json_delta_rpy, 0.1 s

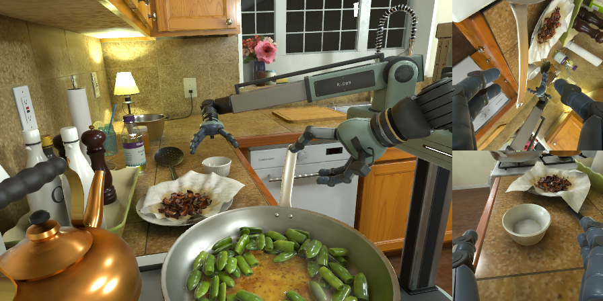R 683 -206 69, 6 92 -38, 100 -7 0, 126, tips 0 -75 146, 12 74 147, -12 74 147. L 541 241 154, 50 -68 -54, 67 -9 73, 69, tips 0 44 146, 12 -43 146, -12 -43 147. Camera 794 775 370, -15 -94 -31, -98 17 -5

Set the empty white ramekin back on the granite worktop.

{"right": {"position": {"x": -0.4, "y": -1.6, "z": 5.5}}, "left": {"position": {"x": -1.0, "y": 2.9, "z": 6.0}, "rotation": {"roll": -0.1, "pitch": 0.3, "yaw": 0.0}}}
